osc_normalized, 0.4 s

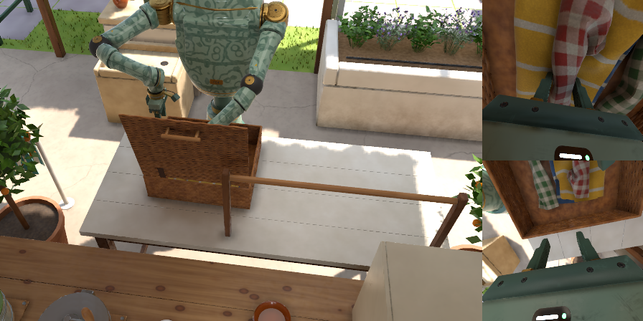R 402 -185 246, 0 1 -100, 100 0 0, 52. L 488 6 33, 0 -1 -100, -100 -1 0, 38. Base. Camera 1728 342 1474, -67 -10 -73, -14 99 0

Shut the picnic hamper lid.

[0.000, 0.000, 0.000, 0.000, 0.000, 0.000, 0.05, -0.009, -0.004, 0.044, 0.000, 0.001, 0.014, 0.02, 0.000, 0.000, 0.000]
